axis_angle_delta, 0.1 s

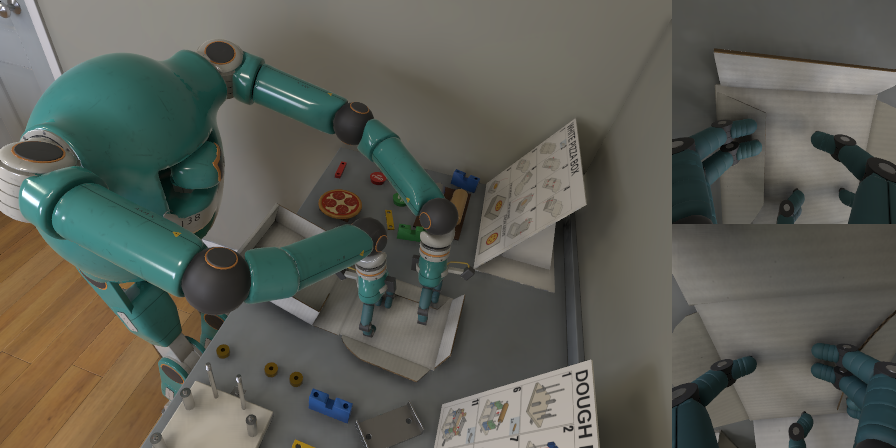R 559 17 9, 21 3 -98, -1 100 3, 55, tips 0 -36 133, 12 35 134, -12 35 135. L 649 77 18, 15 -17 -97, 3 -98 18, 52, tips 0 36 134, 12 -35 135, -12 -30 133. Base. Camera 655 -552 798, -26 69 -68, 91 40 7

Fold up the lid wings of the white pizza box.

right position: -0.1 0.2 -0.4; rotation: -0.99 0.01 -0.10 1.5; gripper: 6.4; thumb: 0.0 0.1 0.0; index: 0.0 1.9 0.6; middle: 0.0 0.0 0.0
left position: 0.2 -0.1 -2.1; rotation: 0.99 0.04 0.11 8.8; gripper: 5.4; thumb: 0.0 0.0 0.0; index: 0.0 0.0 0.0; middle: 0.0 -0.4 0.4
base: 0.0 0.0 0.0
